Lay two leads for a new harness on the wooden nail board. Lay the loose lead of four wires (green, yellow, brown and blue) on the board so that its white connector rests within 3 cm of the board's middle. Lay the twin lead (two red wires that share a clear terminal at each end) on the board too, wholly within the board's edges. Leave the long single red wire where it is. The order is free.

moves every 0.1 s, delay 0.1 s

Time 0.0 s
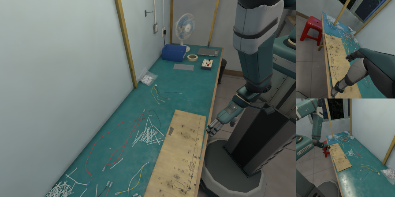C542 R568639341500600499406500466096t515488623i521606624m504606625e555509340

hold
Rm500498500
Ri498500500m500481499
Ri496500500m500456485
Ri495500500m501445462
Rm502459456
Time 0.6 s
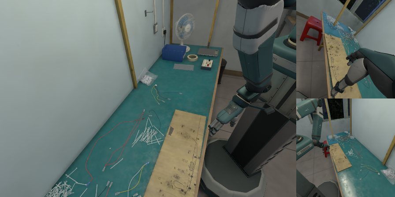C542 R568639341500600499406500466086t515488623i518605624m504573618e555509340

Ri498500500
Rm501496487
Rm501498493
Rt500501500i499499500m500500495
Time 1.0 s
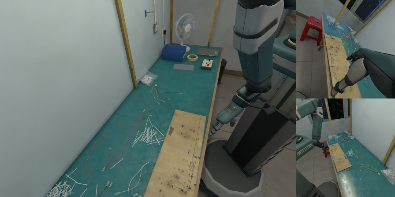C542 R568639341500600499406500466072t515488623i516605624m506544579e555509340

R498500503500501501500t500511501i499489501
R496499507499504502500t500514501
R496499507499504502500t500514499i500486496
R498500504t500511493i500487489
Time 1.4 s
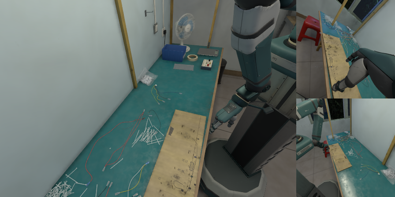C542 R567639342498600499405498469055t515499624i515594625m506544575e554509341

R499500501t500513485i501486483
Rt500511485i501489487
Rt501511489i502490493
Rt500506496i500499499
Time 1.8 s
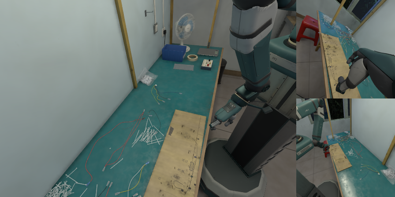C542 R567639343498600499405498469030t516515610i516577608m506544574e554510343

Rt501509497i501493498m500500498
Rt501504499i501496500m501500500
R500502500i501496500
R500505500i500499501m500500501e500506500
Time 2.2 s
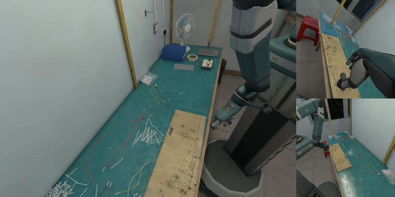C542 R567639343498600499405498469019t517523606i517570607m506544574e554510343

R500510500t500501500e500510500
R500514500t500502499i500496499m500500499e501513500
R500517500t500501500i499500500m500499500e501517500
R500520500i500501500e500520500
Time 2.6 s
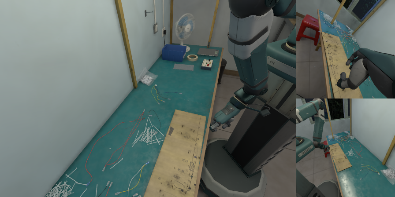C542 R567644343498600499405498469016t517524606i517568607m506544574e554514343

R500524500e499525500
R500528500e498529500
R500527500m500501500e499528500
R500522500e500523500
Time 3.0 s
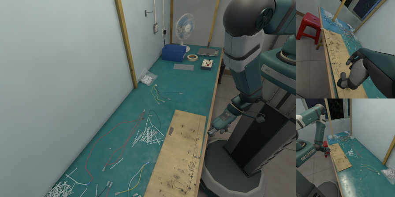C542 R567655343498600499405498469017t517524606i517570608m506543574e553524342

R500520500e500521500
R500519500e500520500
R500519500e500519500
R500519500e500519500
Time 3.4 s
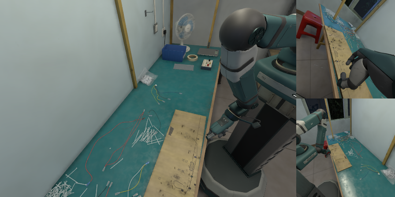C542 R567663343498600498405498469018t517524606i517570608m506544574e553533342

R500519500e500519500
R500518500e501517500
R500520500e501519500
R500522500e500522500
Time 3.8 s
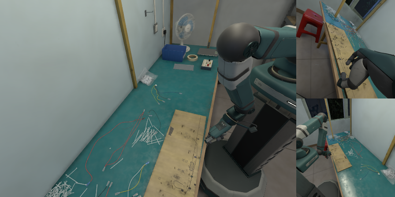C542 R567671343498600498405498469018t517524606i517570608m506544574e553541342

R500522500e500522500
R500522500e500522500
R500523500e500524500
R500522500e500522500
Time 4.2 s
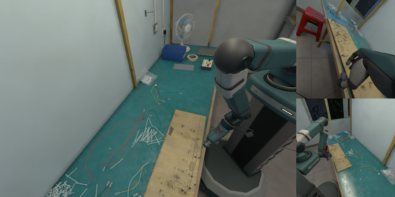C542 R567681343498600498405498469018t517524606i517570608m506544574e553550342

R500522500e500522500
R500521500e500521500
R500519500e500519500
R500519500e500519500
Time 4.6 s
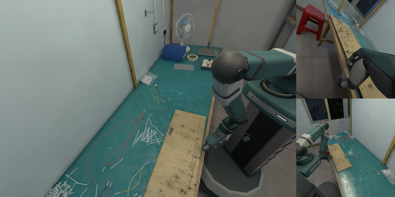C542 R567690343498600498405498469018t517524606i517570608m506544574e553560342

R500520500e500520500
R500521500e500521500
R500520500e500521500
R502523501e499522500
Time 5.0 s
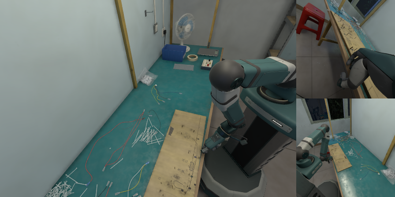C542 R566697343496600498405495470017t517524606i518568602m506544574e554568343

R503529501i499502506e498527500
R504534501i499501508e498530499
R498501499500500500500t500497500i498504511
Ri498504511
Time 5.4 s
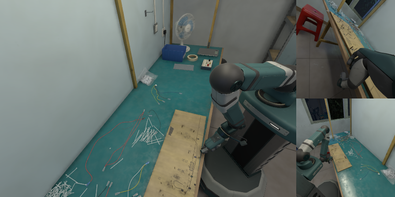C542 R566697343493600497405492470017t517524606i518568600m506544574e554570343

Ri498508510
R500506500501500497500i498511509
R499507500i497512508
R498507500i497513507
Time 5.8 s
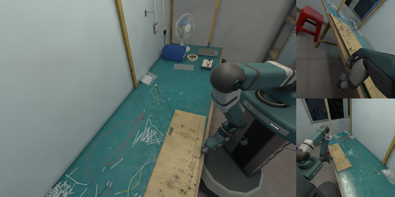C542 R566696343491600496405491470019t517522606i518567607m506544574e554570343

R498503500i497514507e499498500
R498494500i497515507e499490500
R497485500i497515505e499480500
R498477500e501474500
